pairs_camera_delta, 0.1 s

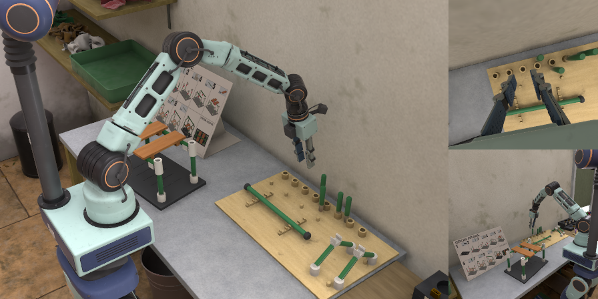R 259 29 1752, 21 72 66, 59 44 -67, 35. Base. Camera 2012, -1 -83 -56

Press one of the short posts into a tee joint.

position x=+44 y=+19 z=-4 rotation rx=+0.5 ry=+1.2 rz=-1.0 | base forward=+0 left=+0 turn_left=+0.0
